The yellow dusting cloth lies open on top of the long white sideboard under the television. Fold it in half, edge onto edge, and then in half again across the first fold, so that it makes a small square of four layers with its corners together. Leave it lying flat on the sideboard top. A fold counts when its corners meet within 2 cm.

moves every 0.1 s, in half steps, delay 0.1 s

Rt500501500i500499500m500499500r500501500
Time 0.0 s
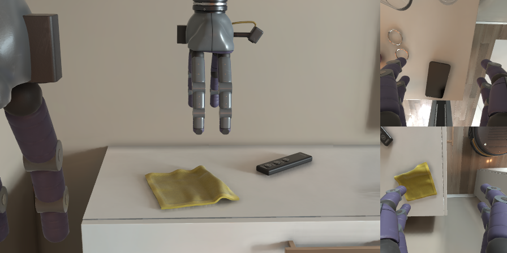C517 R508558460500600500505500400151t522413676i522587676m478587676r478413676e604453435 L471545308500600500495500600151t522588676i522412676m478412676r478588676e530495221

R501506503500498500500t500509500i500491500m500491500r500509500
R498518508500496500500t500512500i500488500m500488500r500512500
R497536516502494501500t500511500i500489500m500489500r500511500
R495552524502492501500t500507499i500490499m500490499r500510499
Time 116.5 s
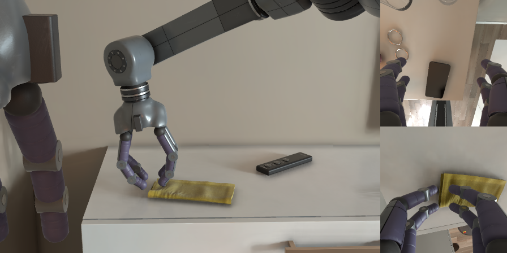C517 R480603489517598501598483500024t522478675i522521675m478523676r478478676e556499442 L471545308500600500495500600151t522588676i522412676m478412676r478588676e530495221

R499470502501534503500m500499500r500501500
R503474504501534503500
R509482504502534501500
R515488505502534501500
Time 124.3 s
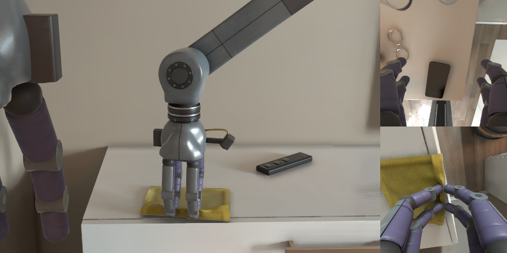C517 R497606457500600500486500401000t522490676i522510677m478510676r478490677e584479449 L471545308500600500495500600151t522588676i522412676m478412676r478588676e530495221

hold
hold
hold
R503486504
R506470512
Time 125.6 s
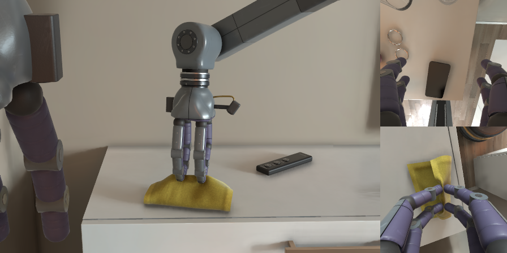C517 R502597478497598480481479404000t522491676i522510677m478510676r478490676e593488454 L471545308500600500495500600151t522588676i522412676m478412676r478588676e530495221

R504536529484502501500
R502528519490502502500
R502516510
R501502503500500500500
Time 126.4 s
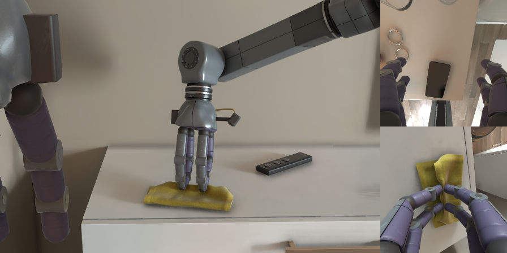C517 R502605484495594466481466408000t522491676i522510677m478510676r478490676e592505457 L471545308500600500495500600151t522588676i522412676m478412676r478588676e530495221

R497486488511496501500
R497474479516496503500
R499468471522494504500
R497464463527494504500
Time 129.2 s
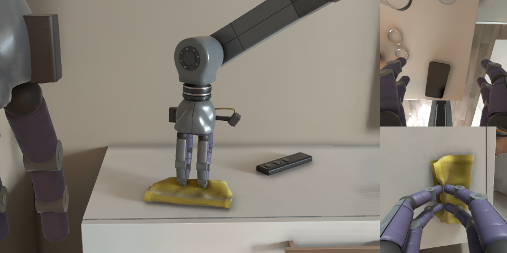C517 R503604488498600500484499401000t522490676i522509677m478510676r478490677e589485452 L471545308500600500495500600151t522588676i522412676m478412676r478588676e530495221

hold
hold
hold
R501500503t500525485i500464477m500464478r500537477
Rt500509493i500484489m500484490r500517489
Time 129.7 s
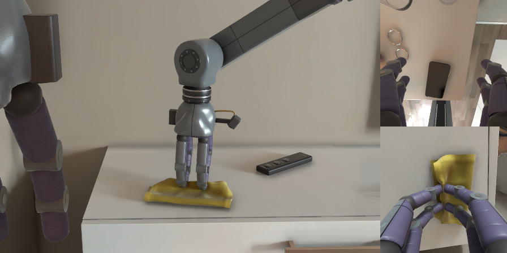C517 R503605488498600500484500401000t522490676i522509677m478510676r478490677e589486453 L471545308500600500495500600151t522588676i522412676m478412676r478588676e530495221

R502496505t500489499i500509498m500509499r500492498
R501490507t500483500i500518500m500518500r500483499
R501486507501494498500t500481501i500520501m500520501r500481500
R502484505499486497500t500490501i500513501m500514501r500486501
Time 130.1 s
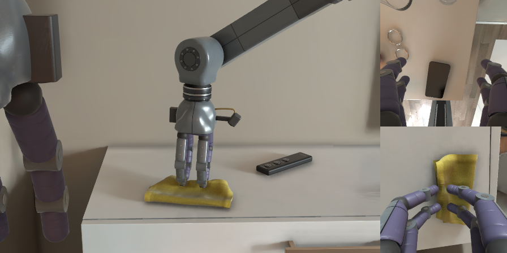C517 R503604490498600500485500401024t522477675i522520675m478520675r478480675e589486453 L471545308500600500495500600151t522588676i522412676m478412676r478588676e530495221

R501478507497478496500t500498501i500504501m500504501r500495501
R500472509496472498500t500501500r500500501
R498472508496468498500i500499500
R493474506497466496500m500499500
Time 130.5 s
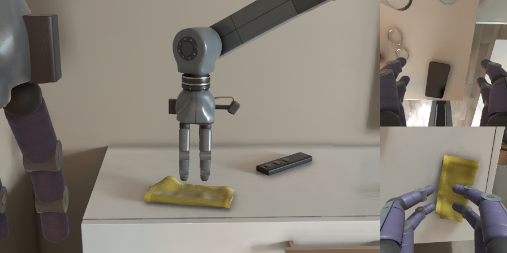C517 R503598491500600498503498400037t522472676i522528676m478528676r478471676e590486453 L471545308500600500495500600151t522588676i522412676m478412676r478588676e530495221

R488480503495466496500
R483490499495466496500
R480498495497466496500
R478500494497466496500
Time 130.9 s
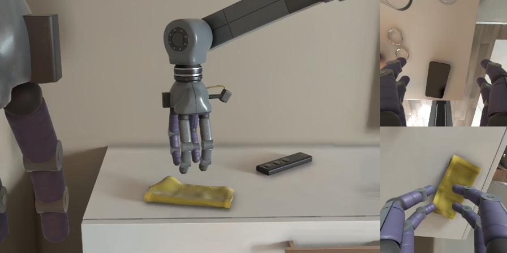C517 R500595492504600495530494405036t522472676i522527676m478528676r478472676e588489453 L471545308500600500495500600151t522588676i522412676m478412676r478588676e530495221

R477500493497466496500
R474502494497466496500
R472502493497466496500
R473504492496466498500
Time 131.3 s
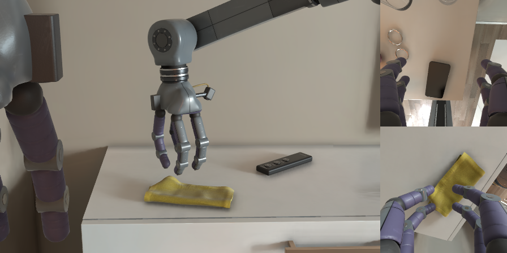C517 R495595490508599494554491416036t522472676i522527676m478528676r478472676e581493453 L471545308500600500495500600151t522588676i522412676m478412676r478588676e530495221

R473502492496466498500
R475502492496466498500
R473502492497466496500
R473502492497468496500
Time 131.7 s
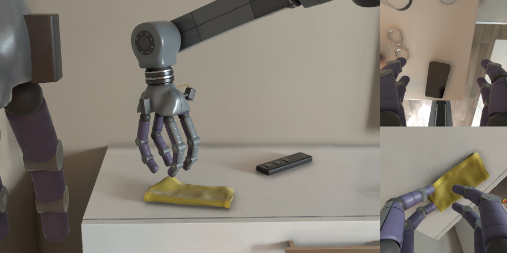C517 R489596489512599494574487434036t522472676i522527676m478528676r478472676e572494450 L471545308500600500495500600151t522588676i522412676m478412676r478588676e530495221

R473502492496468498500
R475504492496466498500
R479506492496466498500
R481508493496468498500
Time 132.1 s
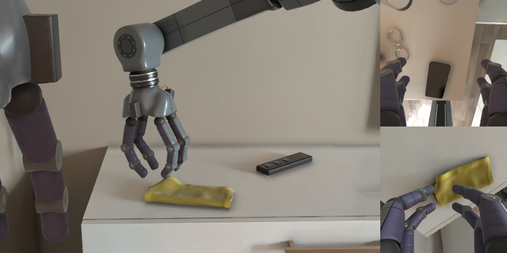C517 R483597487516599495588483456036t522472676i522527676m478528676r478472676e563495446 L471545308500600500495500600151t522588676i522412676m478412676r478588676e530495221

R485518495497468496500
R488528497497470496500
R495536497496472498500
R498538499496476498500e474506481
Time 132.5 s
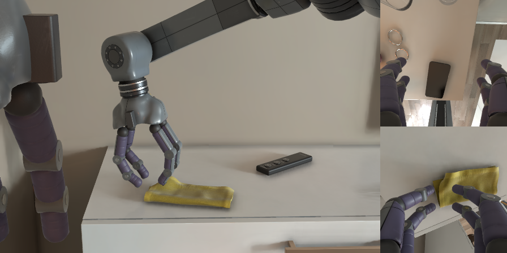C517 R480602486520598496596480478036t522472676i522527676m478528676r478472676e556499442 L470545308500600500495500600151t522588676i522412676m478412676r478588676e530495221

R501534498498486499500e463490471
R500522500e466480468
R499508502502502501500
hold
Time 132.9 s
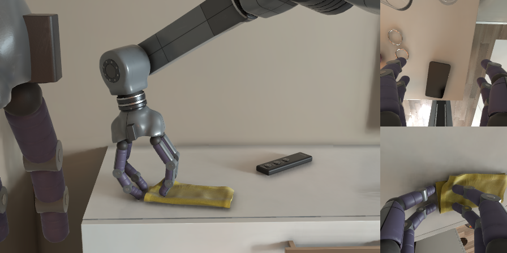C517 R480608486521598497597479487035t522474675i522527676m478528676r478473676e549498437 L471545308500600500495500600151t522588676i522412676m478412676r478588676e530495221

R503506504t500498501
hold
Rr500497500
Rt501497502r500497501
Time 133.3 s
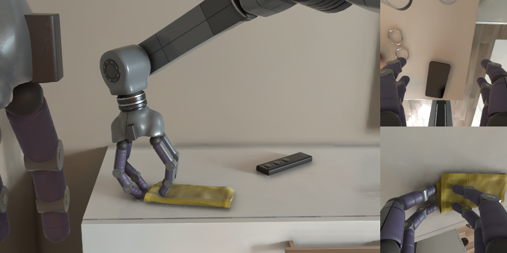C517 R480608486520598497597480487034t522474675i522527676m478528676r478474676e548498436 L471545308500600500495500600151t522588676i522412676m478412676r478588676e530495221

R504506502500500500500t501502501i500496500m500495499r500503500
R505506503501500503500t500503501i500495500m500494500
R508508502500502504500t500504500r500504500
R510508498t500504500i500495500m500495500r500504500
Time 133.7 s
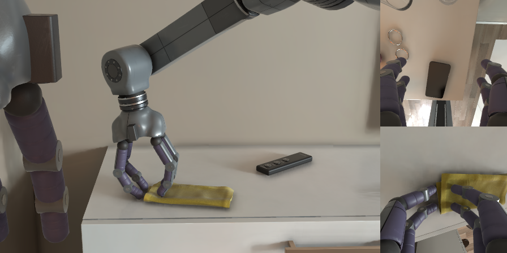C517 R480608486518598498597482487028t522477676i522524676m478524676r478476676e549497437 L471545308500600500495500600151t522588676i522412676m478412676r478588676e530495221

R510506498499500497500t500504500i500495500m500494499r500504500
R509506500498500495500t500504500i500495500r500504500
R507506499499500493500t500504500i500495500m500495500r500504500
R508506497498500490500t500504500i500495500m500496500r500504500e475506479
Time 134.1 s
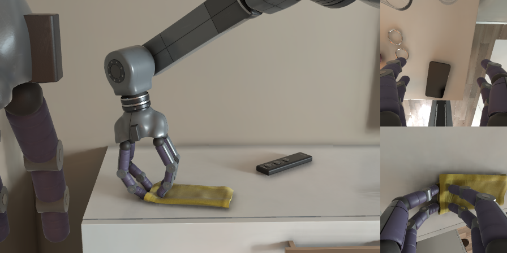C517 R481608486519598498597481487017t522482675i522519676m478519676r478481675e550496437 L471545308500600500495500600151t522588676i522412676m478412676r478588676e530495221

R508506497498502490500t500503501i500495500m500496500r500504501e466502468
R506504501t500503501i500495500m500495500r500504501
R506502501t500503500i500495500r500504500
Rt500505500i500494500m500495500r500505500
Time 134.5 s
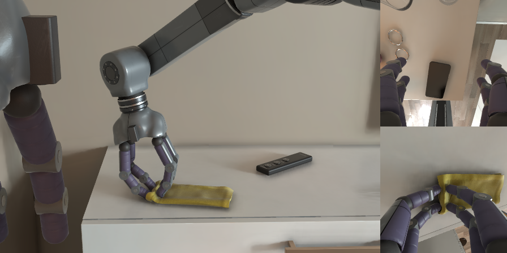C517 R482608486523597497596476487008t522486676i522514676m478514676r478485676e545496433 L470545308500600500495500600151t522588676i522412676m478412676r478588676e530495221

R504504500t500505500i500494500m500495500r500506500
Rt500505500i500493499m500494500
R504502500t500506499i500492499m500493499r500507499
R507488499500500504500t500502499i500497499m500496499r500508499e511470501
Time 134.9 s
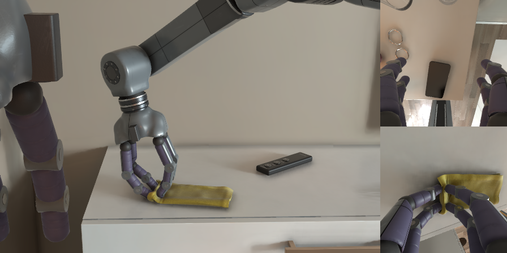C517 R482608486524597497596476487004t522489677i522512678m478512677r478487677e545496433 L471545308500600500495500600151t522588676i522412676m478412676r478588676e530495221

R510474498502500510500t500504498i500494498m500495498r500505498
R512462497503500517500t500514493i500480490m500481491r500520490
R517456497503500521500t500524488i500466481m500467482r500533481e553424514
R521458497501500521500t500530483i500458473m500459474r500542473
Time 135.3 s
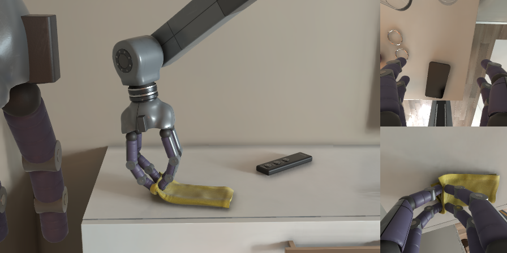C517 R484602486514599499598486487001t522490676i522510677m478510676r478489677e551486435 L470545308500600500495500600151t522588676i522412676m478412676r478588676e530495221

R526464497502500519500
R530468497502502519500
R535472497502500519500
R539478497502500519500
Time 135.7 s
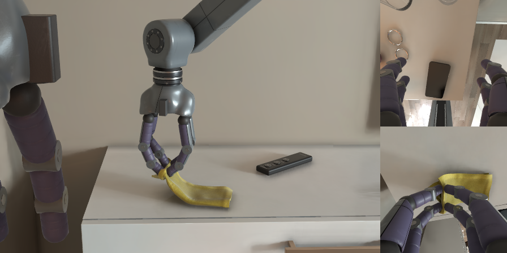C517 R490594485498600501599502486000t522491676i522510677m478509676r478489677e566471438 L470545308500600500495500600151t522588676i522412676m478412676r478588676e530495221

R539482497503500521500
R530488497501500516500
R514496498499500506500
hold
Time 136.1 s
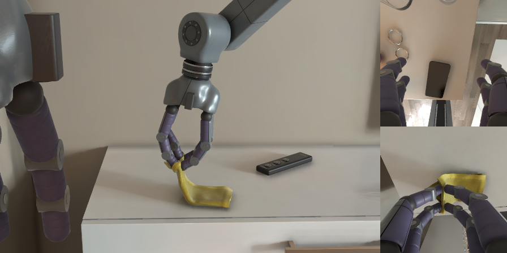C517 R497591484485599502598516487000t522491676i522509676m478509676r478489677e582464440 L471544308500600500495500600151t522588676i522412676m478412676r478588676e530495221

hold
hold
hold
R502496501
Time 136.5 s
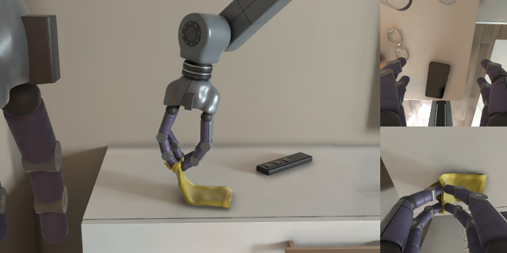C517 R496591484485599502598515487000t522491676i522509676m478509676r478489677e582464440 L470545308500600500495500600151t522588676i522412676m478412676r478588676e530495221

hold
hold
hold
hold
R525496499500498513500e538486500
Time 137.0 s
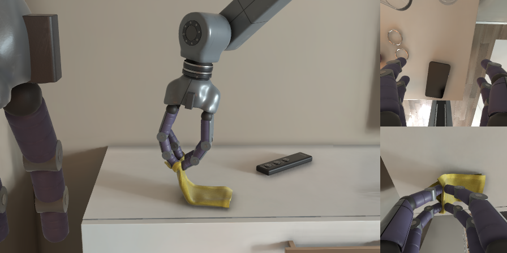C517 R496591485485599502598515486000t522491676i522509676m478509676r478489677e582464440 L471545308500600500495500600151t522588676i522412676m478412676r478588676e530495221

R547492498499496526500e578478504
R557496496497496530500e594486507
R559510497500496529500e591498510
R557524496503496526500e591510510
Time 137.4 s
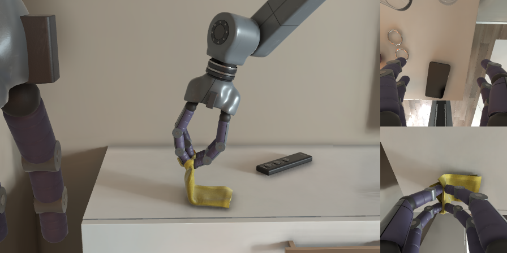C517 R504590484470595501595530488000t522490676i522509676m478508675r478489677e596460441 L471545308500600500495500600151t522588676i522412676m478412676r478588676e530495221

R553532496504498524500e585522512
R548538496505498522500m500461476e582532514
R541538497507498519500e576542516
R531538495506500516500e568548515
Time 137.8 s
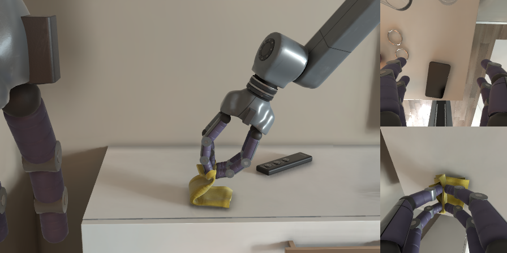C517 R515596484453588503588547492000t522490676i522509676m478508675r478488677e615465443 L470545308500600500495500600151t522588676i522412676m478412676r478588676e530495221

R518526495504500511500e540532508
Re514510502
hold
hold
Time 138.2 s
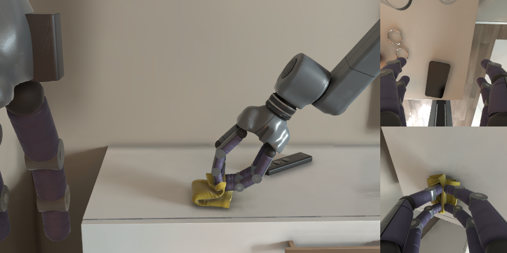C517 R519601483445584505583555493000t522490676i522509676m478508675r478488677e625472446 L471545308500600500495500600151t522588676i522412676m478412676r478588676e530495221

R502498501m500462476r500542473
R504498500t500518489i500473483m500475485r500529482
R507498499t500492498i500503497m500505498r500499495
R512496499t500475500i500528500m500529501r500475499
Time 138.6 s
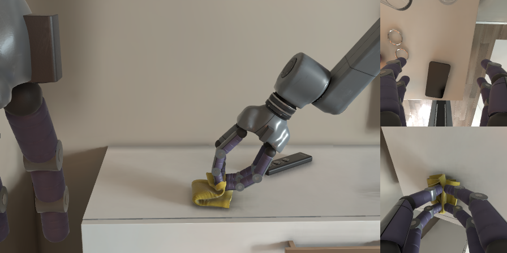C517 R520601483446584505584554493000t522490676i522509676m478508675r478488677e625471445 L471545308500600500495500600151t522588676i522412676m478412676r478588676e530495221

R517490497500500496500t500470501i500533501m500534502r500470500
R520482496500502491500t500476501i500529502m500530502r500472501
R512474497498502486500t500490500i500512500m500513500r500488500e462450478
R501472498496502480500t500498500i500503500m500503500r500498500e439446475
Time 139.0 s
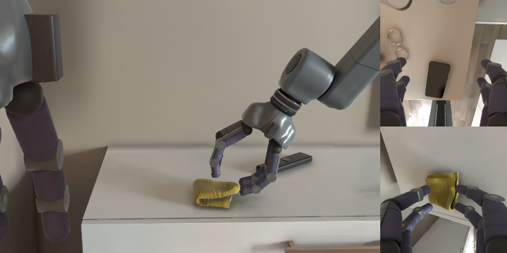C517 R523599483449586505585552493058t522461676i522538676m478538676r478461676e625467443 L471545308500600500495500600151t522588676i522412676m478412676r478588676e530495221

R493472501496502476500t500501500m500499500e422446474
R487472500498502472500e412450471
R480472500497502470500e407460471
R472474498495502469500e406474475
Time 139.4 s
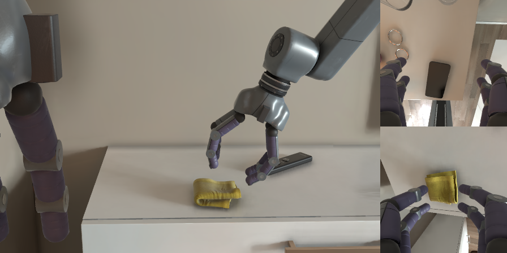C517 R523593483464593504593536490063t522459676i522541676m478541676r478459676e609455437 L471545308500600500495500600151t522588676i522412676m478412676r478588676e530495221

R468478498495502469500e408486479
R465484499497502470500e416500485
R468488498498502472500e431510492
R475492497498502481500e453512497
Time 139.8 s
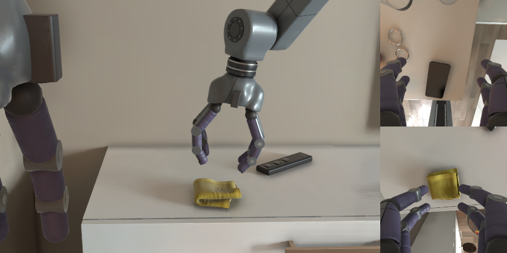C517 R517589482488599502598512488063t522459676i522541676m478541676r478459676e589452432 L471545308500600500495500600151t522588676i522412676m478412676r478588676e530495221

R485494499499502488500e473510501
R494496499e488506501
hold
hold
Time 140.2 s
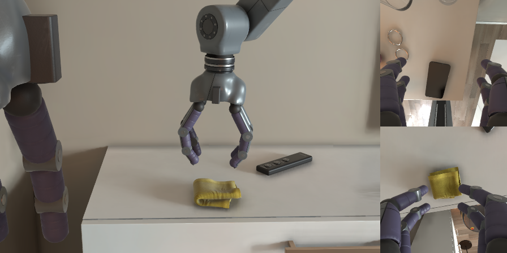C517 R514587482499600501599502486063t522459676i522541676m478541676r478459676e581454432 L471545308500600500495500600151t522588676i522412676m478412676r478588676e530495221

R513510502498494504500t500502500i500498500m500498500r500502500e523508517
R522522504497488505500t500510500i500490500m500490500r500510500e544518532
R534534507498484510500t500512500i500488500m500488500r500512500e554524535
R542542509498480510500t500512500i500488500m500488500r500512500e556526531
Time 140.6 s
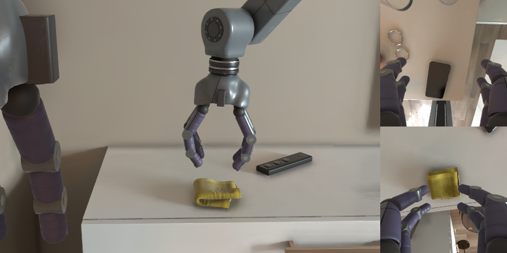C517 R516590482496600500600504491057t522463676i522538676m478538676r478462676e586456435 L470545308500600500495500600151t522588676i522412676m478412676r478588676e530495221

R539542503498480510500t500503500i500497500m500497500r500503500e549526528
R528536502498484508500t500508498i500488497m500489497r500511497
R517528501497490505500t500504500i500496500m500496500r500504500
R509522500t500504500i500496500m500496500r500504500
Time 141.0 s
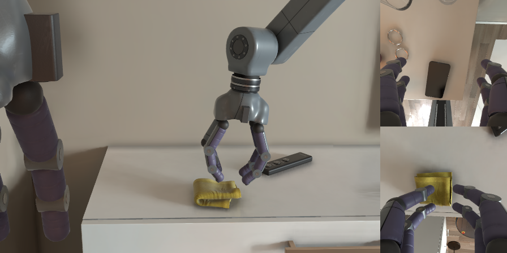C517 R523599483489599497599511505035t522473676i522527676m478527675r478473676e597461442 L471545308500600500495500600151t522588676i522412676m478412676r478588676e530495221

R504520500t500504499i500494499m500494499r500506499
R500520500t500514495i500479493m500479493r500521493
R500520500t500503499i500496499m500497499r500504499
R500518500t500495502i500507502m500506502r500493502
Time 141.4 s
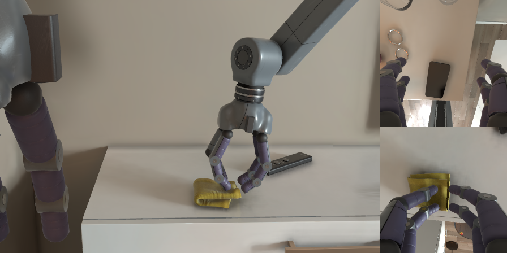C517 R524604483488599496599512506015t522482674i522516673m478516673r478484673e597465444 L471545308500600500495500600151t522588676i522412676m478412676r478588676e530495221

Ri500512504m500511504r500488504
R500502500
Rt500498501
Rt500498501
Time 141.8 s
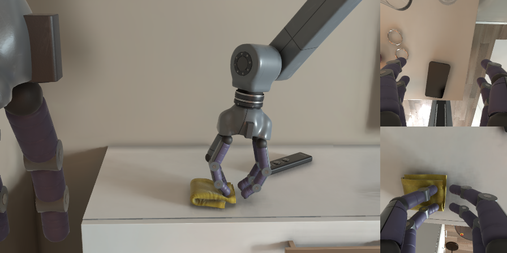C517 R525606483488599496599512506025t522478675i522522675m478521675r478479675e597466445 L471545308500600500495500600151t522588676i522412676m478412676r478588676e530495221

hold
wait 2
R498500499
hold
hold
